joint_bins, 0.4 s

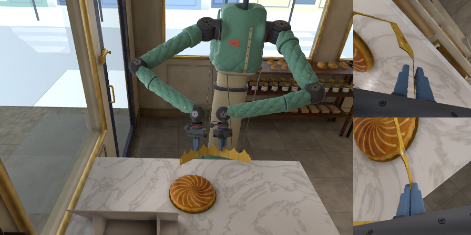R joints 61 53 -90 110 40 -61 -85, 754 -248 106, 44 4 -90, -38 -89 -23, 0. L joints 70 18 -104 100 39 -79 -48, 718 -96 93, 45 6 -89, -55 80 -23, 13. Torso joints 928. Base. Camera 1921 -239 1083, -83 -9 -55, -12 99 1

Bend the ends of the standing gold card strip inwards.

119 131 138 127 139 124 163 0 124 131 134 123 123 109 167 31 128 128 128 128
